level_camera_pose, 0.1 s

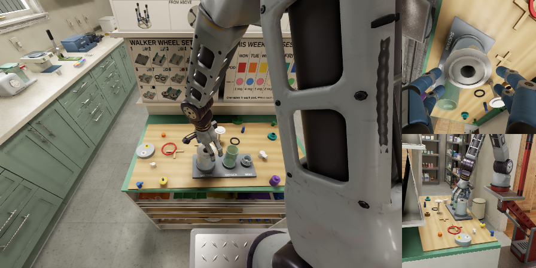R 36 511 396, 19 98 11, -50 0 86, 96, tips 18 -56 147, 18 56 147, -18 56 147, -18 -55 147. Base. Head 0 47. Camera 657, 0 73 68, 100 0 0
R509628349519598511450500586096t500500500i500500500m500500500r500500500 B500500500 E500500

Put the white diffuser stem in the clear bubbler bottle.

R509624349519598511450500586089t500505500i500495500m500496500r500504500
